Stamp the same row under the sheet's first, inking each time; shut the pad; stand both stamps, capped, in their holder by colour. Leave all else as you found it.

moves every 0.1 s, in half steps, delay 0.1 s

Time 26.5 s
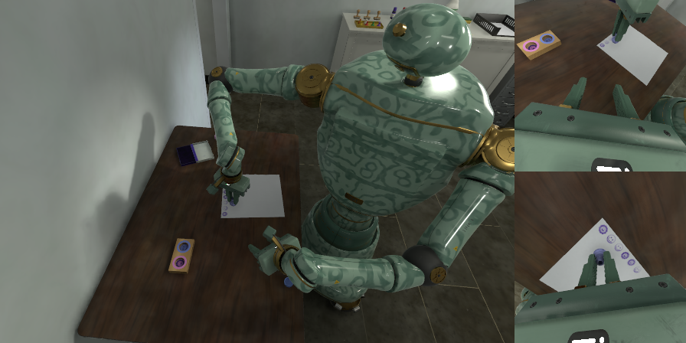C547 R484694392500600499411500545014e474614459 L507678344456564563582501557050e603650316

R491526498
R493528498
R500522500
R502516499501500502500
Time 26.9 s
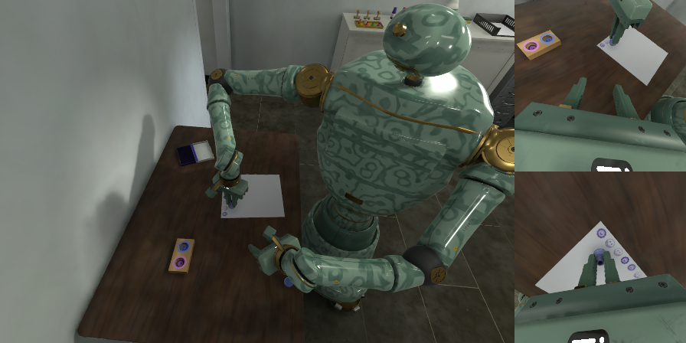C547 R482699391500600499411500545014e474617458 L507678344456564563582501557050e603650316

R500512500
R501510502
hold
hold
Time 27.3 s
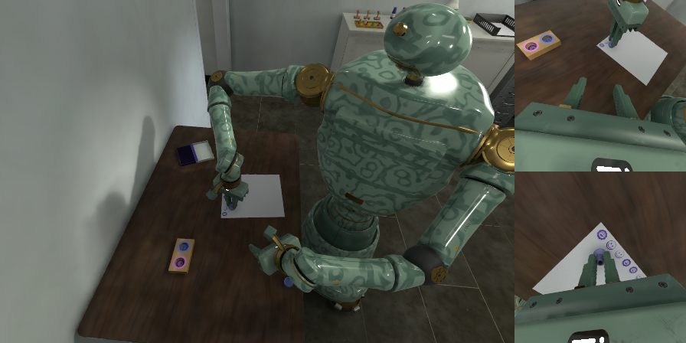C547 R483700391499600499411500545014e474617457 L507678344456564563582501557050e603650316

hold
R501492502
R499472502
R495458506
R490454516
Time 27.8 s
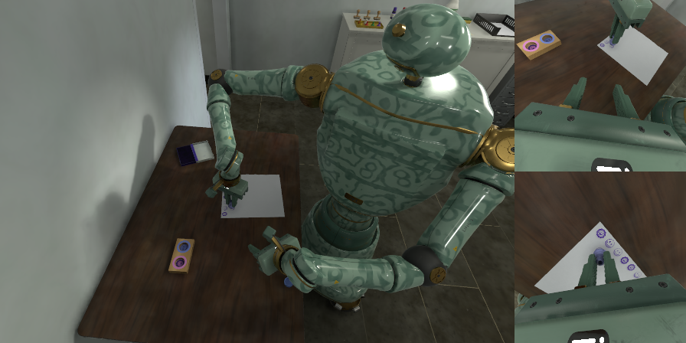C547 R482695392499600499411499545014e474615459 L507678344456564563582501557050e603650316

R468466541
R448478564
R439488575
R436494578
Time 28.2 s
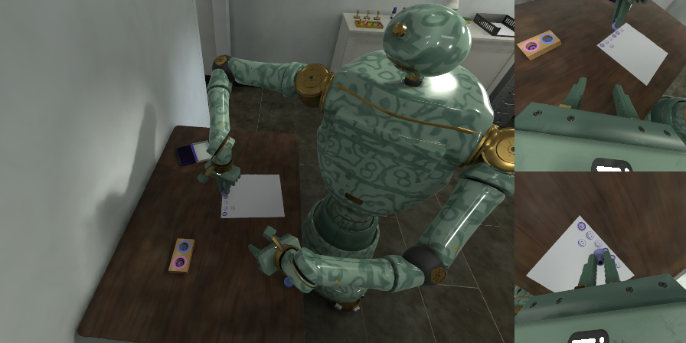C547 R474690402499600499411500545014e476608467 L507678344456564563582501557050e603650316

R434498578502502499500
R434500578
R436500578
R436498578
